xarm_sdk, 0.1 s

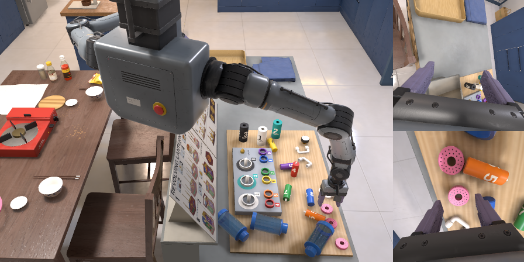R 278 -616 62, 0 0 -100, -39 92 0, 65. L 614 246 459, 55 -33 -76, 5 -90 43, 94. Base. Camera -820 -551 1304, 68 34 -65, 43 -90 -2
right.set_servo_cartesian([278.5, -616.0, 62.4, 179.9, 0.0, -156.8])
right.set_gripper_position(588)
left.set_servo_cartesian([614.4, 246.3, 458.6, 150.4, -28.8, 18.6])
left.set_gripper_position(850)
base.move(0.0, 0.0, 0.0)

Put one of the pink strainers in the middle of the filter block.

right.set_servo_cartesian([278.4, -616.9, 40.4, 180.2, -0.2, -156.7])
left.set_servo_cartesian([614.6, 246.9, 458.9, 150.4, -28.8, 18.6])
base.move(-0.1, 0.1, 0.0)
